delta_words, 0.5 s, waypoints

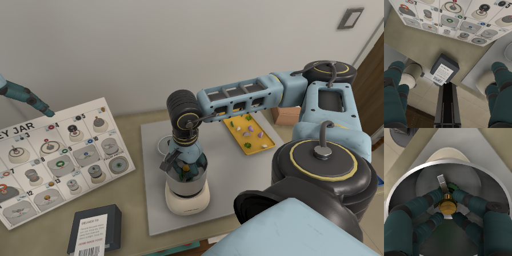R -16 476 293, 0 100 0, -85 0 53, 12, tips 19 -14 131, 19 14 130, -19 15 131, -19 -14 131. L -381 278 279, 0 100 0, 69 0 72, 112, tips 19 66 131, 19 -66 131, -19 -66 131, -19 66 131. Base. Head -46 46. Camera 658, 0 72 69, 100 0 0

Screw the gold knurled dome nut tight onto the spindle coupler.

R up 1 ccw 21 close 12t500507500i500495500m500494500r500508500 L right 0 B500500500
